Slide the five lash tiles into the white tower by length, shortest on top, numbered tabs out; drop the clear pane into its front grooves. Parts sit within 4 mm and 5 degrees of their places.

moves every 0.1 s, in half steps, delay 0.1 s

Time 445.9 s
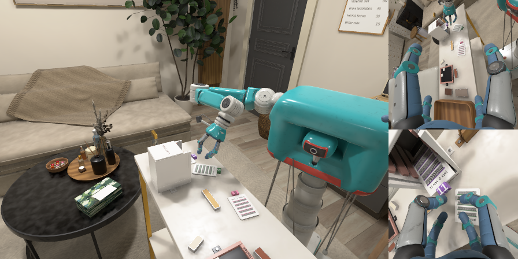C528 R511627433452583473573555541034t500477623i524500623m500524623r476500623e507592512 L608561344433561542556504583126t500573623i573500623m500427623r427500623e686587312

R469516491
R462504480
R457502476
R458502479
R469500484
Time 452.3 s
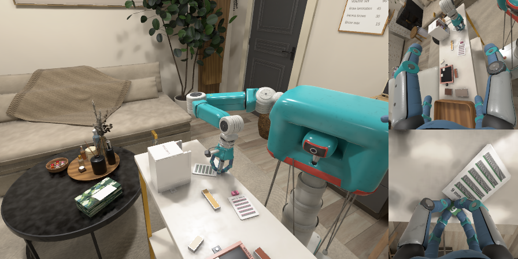C528 R528645431487599501517501599017t500485623i511500622m500516623r488500622e504598495 L608561344433561542556504583126t500573623i573500623m500427623r427500623e686587312

R502468513499482502500
R506448523501468503500
R503430532501456503500
R499418537501444504500
R491424531500442506500
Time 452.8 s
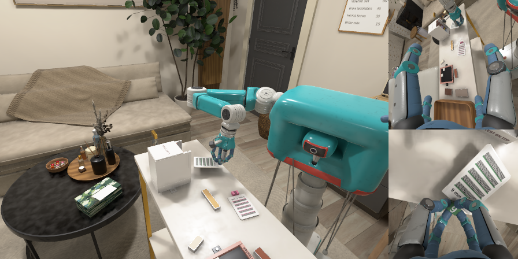C528 R528634435485599498494501600017t500486622i511500622m500516623r488500622e504590501 L608561344433561542556504583126t500573623i573500623m500427623r427500623e686587312

R476440518498448506500
R469462505498462506500
R472482496499478504500
R481494494499490502500
R490500497
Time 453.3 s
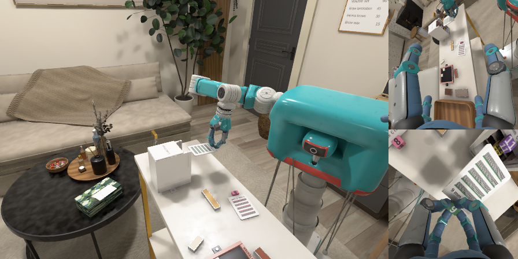C528 R522620438482598490454501589017t500486622i511500622m500516623r488500622e507581511 L608561344433561542556504583126t500573623i573500623m500427623r427500623e686587312

hold
hold
R497504501504498495500
R491504501505498491500
R482504497504500493500
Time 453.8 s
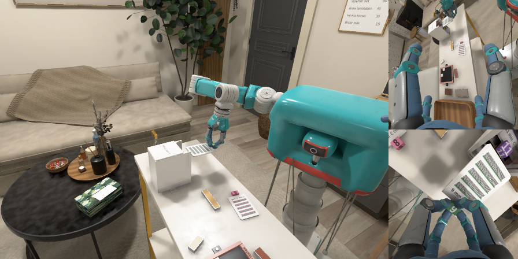C528 R520620438483598490453501588017t500486622i511500622m500516623r488500622e507581511 L608561344433561542556504583126t500573623i573500623m500427623r427500623e686587312

R476502490504500495500
R473500485
R473500485
R473502487
R473502485
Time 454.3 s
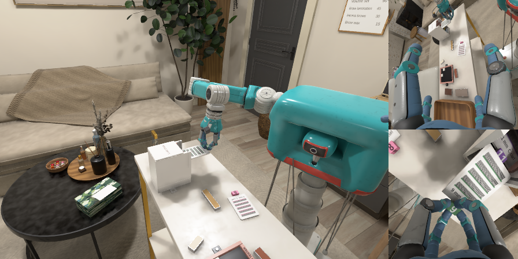C528 R513620435488599493453500588017t500486622i511500622m500516623r488500622e506583508 L608561344433561542556504583126t500573623i573500623m500427623r427500623e686587312

R466502481
R460500479
R460500479
R466500481
R477502487
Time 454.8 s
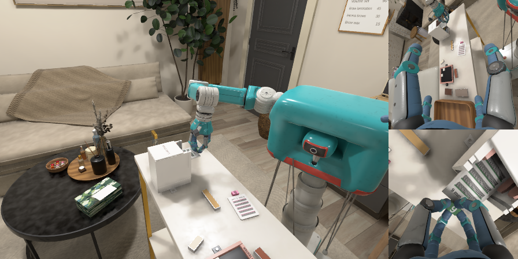C528 R504620430488599493453500588017t500486622i511500622m500516623r488500622e505585504 L608561344433561542556504583126t500573623i573500623m500427623r427500623e686587312

R485502493
hold
R500500500
hold
hold
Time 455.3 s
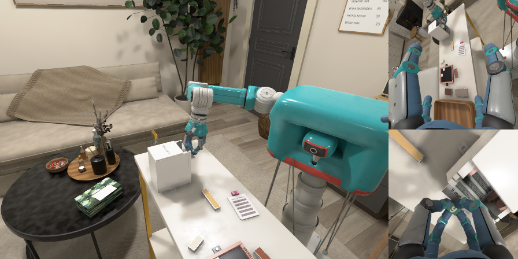C528 R500620428487599493453500588017t500486622i511500622m500516623r488500622e504586502 L608561344433561542556504583126t500573623i573500623m500427623r427500623e686587312

R500502500t500520487i472501479m500470480r528501480
R498502499t500507497i489500495m500489495r511500495
Rt500499500i501500500m500501500r499500500
R500500500t500498500i502500500m500502500r498500500
R498500499t500497499i503500499m500503499r497500499
Rt500496499i503500499m500503499r497500499
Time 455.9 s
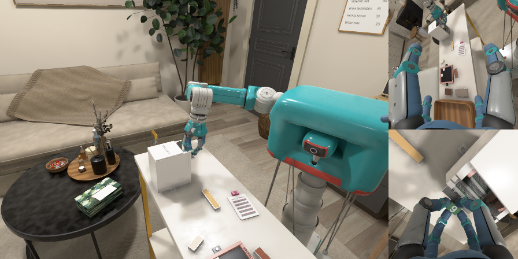C528 R499620427487599493453500588023t500483623i514500623m500519623r486500623e504586501 L608561344433561542556504583126t500573623i573500623m500427623r427500623e686587312

R502496501497500501500t500493500i510500500m500507500r490500500
R507492504496500507500t500495501i509500501m500505501r492500501
R520492510490500520500m500503501r493500501
R530496518484500531500
R539506523479500540500
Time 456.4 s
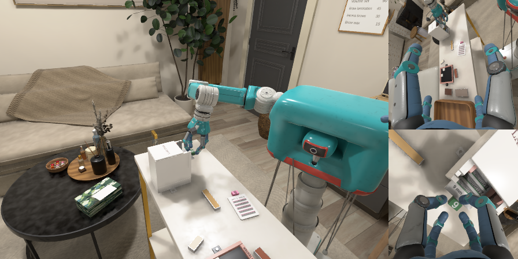C528 R503618429474596486453500588034t500476623i523500623m500524623r477500623e506584506 L608561344433561542556504583126t500573623i573500623m500427623r427500623e686587312

R541516523476500545500
R530528518481500534500
R516534509490500520500
R493526496
R475514486
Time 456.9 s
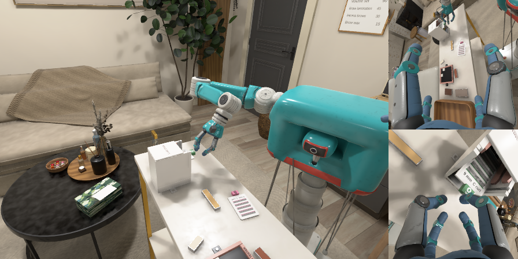C528 R508623432451583473452500588034t500476623i523500623m500524623r476500623e508584514 L608561344433561542556504583126t500573623i573500623m500427623r427500623e686587312

R462506480500500500500
R458502479
R464500482e499496491
R473500485
R484500491
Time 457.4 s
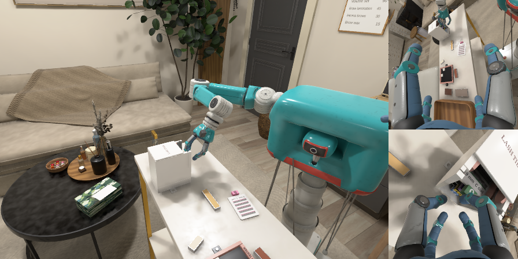C528 R498624426451583473452500588034t500476623i523500623m500524623r476500623e507586511 L608561344433561542556504583126t500573623i573500623m500427623r427500623e686587312

R491502495
R494502498
hold
Ri503500501
Ri504500501
R502502501i505500502
R509498505
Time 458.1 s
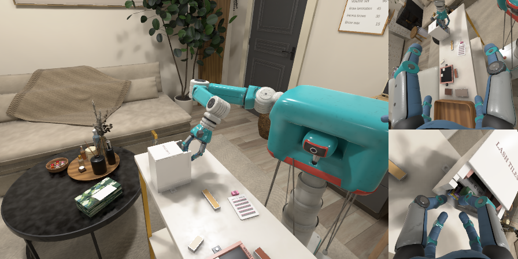C528 R497624426451583473452500588034t500476623i521500622m500524623r476500623e506586510 L608561344433561542556504583126t500573623i573500623m500427623r427500623e686587312

R520494510i506500502
R533488516497494497500i502500500
R541488517492484493500i499500499
R542496505486466491500
R543506488482448490500
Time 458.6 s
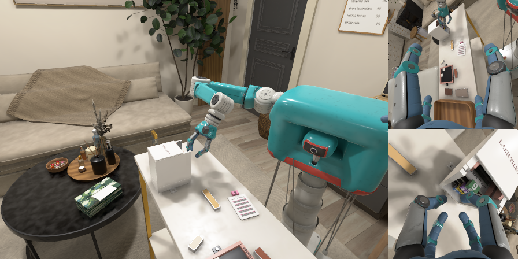C528 R504622428456583465445506583034t500476623i525500623m500524623r476500623e510582518 L608561344433561542556504583126t500573623i573500623m500427623r427500623e686587312

R551512472485436493500
R556516461494432500500
R558520449510434503500
R558526442527440506500
R556530442536442507500
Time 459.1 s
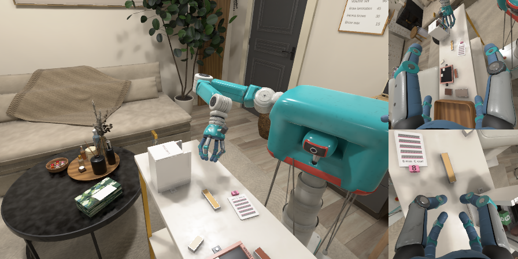C528 R518624419484582445411511543034t500476623i524500623m500524623r476500623e510584519 L608561344433561542556504583126t500573623i573500623m500427623r427500623e686587312

R555532444540444506500
R555536446538444506500
R552538447536444505500
R546536453530450505500
R539530462524458503500
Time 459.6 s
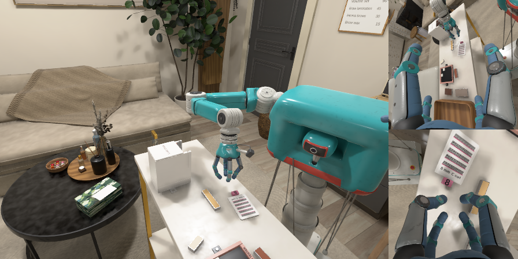C528 R534635403502597476401499487034t500476623i524500623m500524623r476500623e503595479 L608561344433561542556504583126t500573623i573500623m500427623r427500623e686587312

R526524477516470503500
R514518488508482500500
R508510496
hold
hold
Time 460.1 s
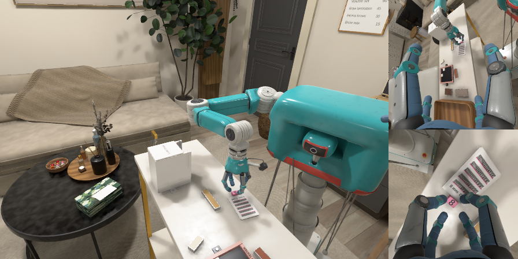C528 R539640399505599487405500468034t500476623i524500623m500524623r476500623e505597470 L608561344433561542556504583126t500573623i573500623m500427623r427500623e686587312

hold
hold
R502506501
R504514501
R504522501498498499500
R503526503
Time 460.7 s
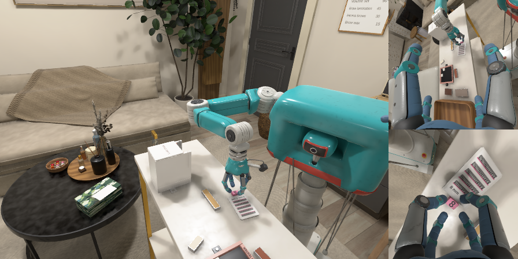C528 R540642399505599486405500468034t500476623i524500623m500524623r476500623e505598470 L608561344433561542556504583126t500573623i573500623m500427623r427500623e686587312

R503524503
R502516501
R502510501
hold
hold
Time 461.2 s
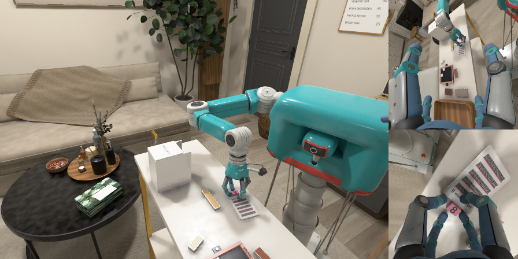C528 R540646399505599486406500467034t500476623i524500623m500524623r477500623e505600471 L608561344433561542556504583126t500573623i573500623m500427623r427500623e686587312

Rt500505500i495500500m500494500r504500501
hold
Rt500505500m500494500
Rt500505500i495500500m500494500r505500500
Rt500505500i495500500m500494500r505500500
Ri495500500m500496499r505500500
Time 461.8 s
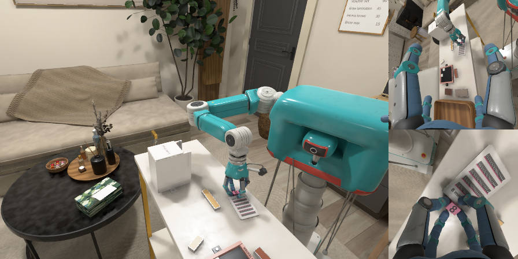C528 R540646399505599486406500467022t500483624i519500623m500518624r482500623e505600471 L608561344433561542556504583126t500573623i573500623m500427623r427500623e686587312

Rt500500499i495500500m500499499r505500500
Ri495500500r506500500
Ri495500500r506500500
Ri494500500r501500499
Ri494500500
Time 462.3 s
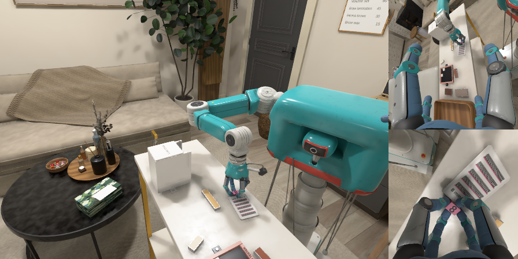C528 R540645399505599486406500467023t500482623i514500624m500518624r486500625e505600471 L608561344433561542556504583126t500573623i573500623m500427623r427500623e686587312

Ri493500499
Ri497500499m500497499r504500499
Rt500511495i483500490m500482491r520500490
Rt500521487i471500477m500469479r533500477
Rt500527482i463500466m500462469r539500466
R499498504501504498500t500525482i464500467
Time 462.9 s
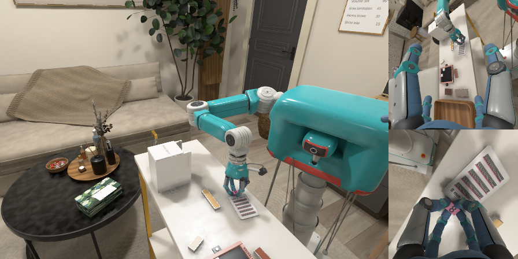C528 R540645399505599486406500467018t500485622i510500623m500516623r487500623e505600471 L608561344433561542556504583126t500573623i573500623m500427623r427500623e686587312

R498488506501508498500t500525483i465500468m500464471r537500467
R496472513500518500500r537500468
R494454527497530501500e493462523
R491442543497542501500
R492434560496552501500
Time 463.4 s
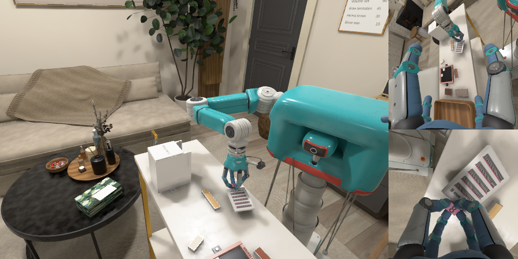C528 R538636404502599484401500490017t500485622i510500623m500516623r487500623e504594476 L608561344433561542556504583126t500573623i573500623m500427623r427500623e686587312

R494438574496558499500
R495444582498562499500
R494456586497564501500
R488466586497564501500
R478472579497566501500
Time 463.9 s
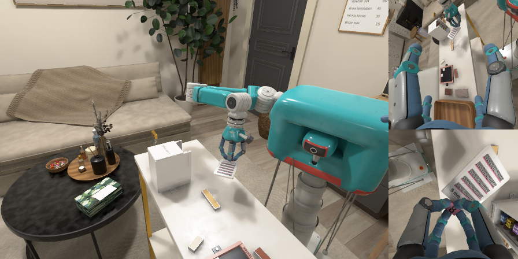C528 R536622424493598483408501540017t500485622i510500623m500516623r487500623e503584492 L608561344433561542556504583126t500573623i573500623m500427623r427500623e686587312

R465476567497568501500
R457478550497564501500
R453478531499554502500
R458482514499540502500
R469490505500526500500
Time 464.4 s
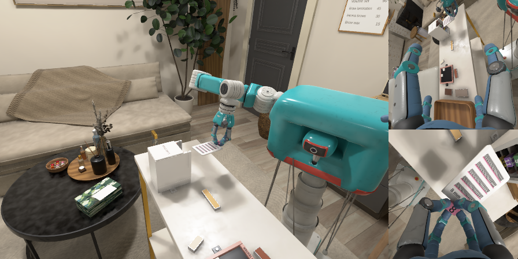C528 R523615438483598488447501585017t500485622i510500623m500516623r487500623e508575511 L608561344433561542556504583126t500573623i573500623m500427623r427500623e686587312

R483496501500512500500
hold
hold
hold
R496502501503500497500
R489502501506498494500
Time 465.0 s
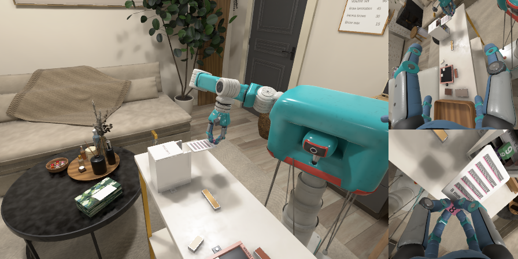C528 R521614438483598490452501588017t500485622i510500623m500516623r487500623e508575511 L608561344433561542556504583126t500573623i573500623m500427623r427500623e686587312

R480502496506498494500
R473502492505500497500
R471502487503500499500
R471500485
R473500485
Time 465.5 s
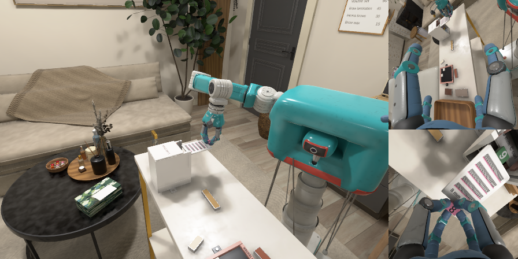C528 R514615435487599494451499587017t500485622i510500623m500516623r487500623e507577508 L608561344433561542556504583126t500573623i573500623m500427623r427500623e686587312

R471500485
R462502480
R455502476
R457500476i465500469m499464471
R462500480m499464471
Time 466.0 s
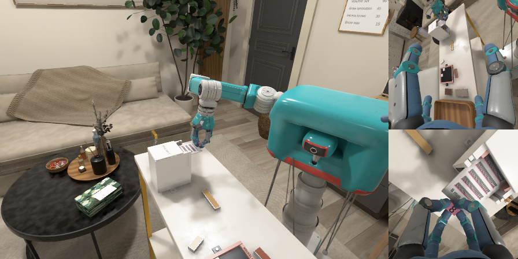C528 R504615430487599494451499587017t500485622i510500623m500516623r487500623e505579503 L608561344433561542556504583126t500573623i573500623m500427623r427500623e686587312

R473500485m499464471e498498487
R486500491m499464471e500492494
R495500496m499464470
Rm499464470
Rm499464470
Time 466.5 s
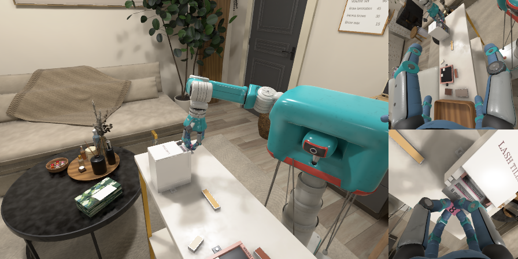C528 R498614427486599494451498587017t500485622i510500623m500516623r487500623e505579501 L608561344433561542556504583126t500573623i573500623m500427623r427500623e686587312

Rm499464470
Rm499464470
Rm498464470e497514495
Rm498464470e495530490
Rm498464470e493534487
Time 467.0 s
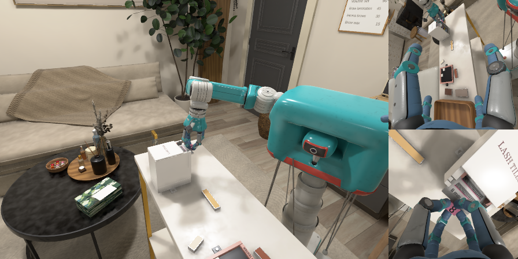C528 R498614427486599494451498587017t500485622i510500623m500516623r487500623e505580500 L608561344433561542556504583126t500573623i573500623m500427623r427500623e686587312

Rm498464470e496534486
Rt500518489i473500480m499472481r529500479e497530484
R500502500t500506498i491500496m500491496r510500496
R498502499t500499500i501500500m500501500r499500500
Rt500498500i502500500m500502500r498500500e501490498
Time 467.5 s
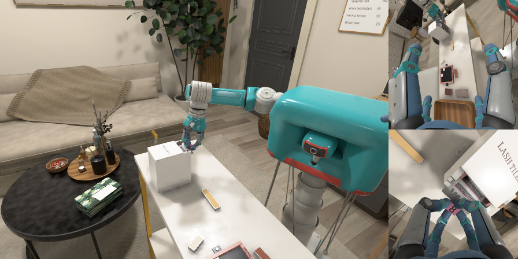C528 R498614427486599494451499587020t500484623i511500623m500517623r486500624e504588498 L608561344433561542556504583126t500573623i573500623m500427623r427500623e686587312

R498502499t500497499i503500499m500503499r497500499
R498500499t500496499i505500499m500503499r496500499
Rt500493500i512500499m500506499r490500499
R504496501497500503500t500495501i510500500m500505500r492500500
R509492505493500508500m500503501
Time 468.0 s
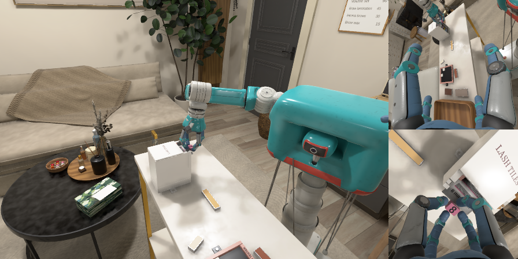C528 R498614426486599494451499587031t500478622i519500622m500522622r480500623e504587498 L608561344433561542556504583126t500573623i573500623m500427623r427500623e686587312

R520492510487502521500i503500501
R529498515479502533500
R533508521475502547500
R535516521473502552500
R527518515480500538500
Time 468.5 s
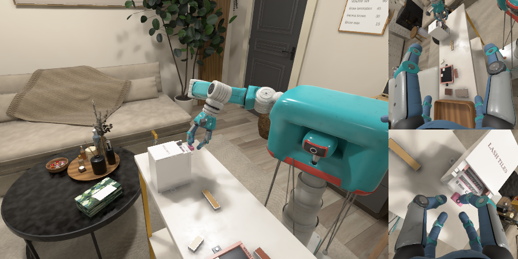C528 R504614430453585475453500588034t500476623i524500623m500524623r476500623e506585510 L608561344433561542556504583126t500573623i573500623m500427623r427500623e686587312

R517518505487498521500
R516518490494492519500e491578476
R512518495495494515500e497672443
R496522511494506506500e512658460
R482520511e511558497
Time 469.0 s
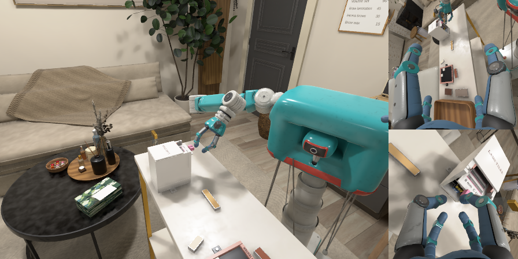C528 R507618429442575467450500587034t500476623i524500623m500524623r476500623e506604506 L607561343433561542556504583126t500573623i573500623m500427623r427500623e686587312

R475512492e498488512
R464506481e494466513
R460502479e493462508
R467500484e494464506
R478500489e496470507
